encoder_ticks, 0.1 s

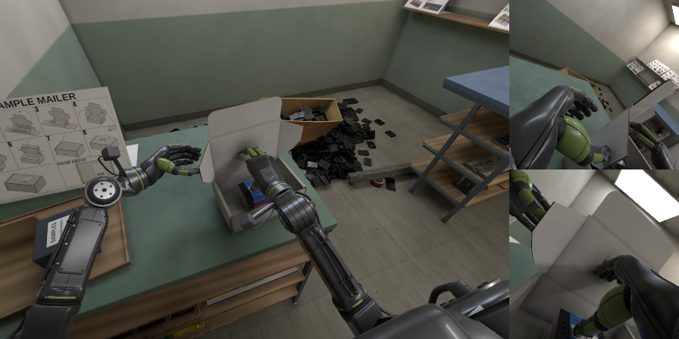R joints 1 11 -10 119 -4 -35 15, 532 -163 965, 72 9 -69, 68 8 73, 86, tips 15 -4 125, 21 97 126, 4 99 125, -12 100 121, -28 98 106. L joints 35 14 -27 84 79 -46 32, 568 -31 1023, -14 -96 -25, -99 15 -2, 58, tips 15 -8 124, 21 -82 125, 4 -81 125, -13 -82 122, -28 -84 109. Torso joints 459. Base. Head -20 45. Camera 98 -27 1431, 66 -24 -71, -34 -94 0
2054,2172,1929,3407,2002,1650,2216,86,15,-4,125,21,97,126,4,99,125,-12,100,121,-28,98,106,2448,2207,1745,2998,2950,1526,2407,58,15,-8,124,21,-82,125,4,-81,125,-13,-82,122,-28,-84,109,459,0,0,2048,1821,2560

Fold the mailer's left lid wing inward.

2051,2171,1930,3395,1999,1659,2216,96,15,-23,119,21,102,125,5,99,126,-12,100,121,-27,99,105,2460,2195,1731,2992,2952,1510,2405,65,16,-3,124,21,-83,125,4,-82,125,-12,-83,122,-28,-85,109,459,0,0,2048,1823,2560
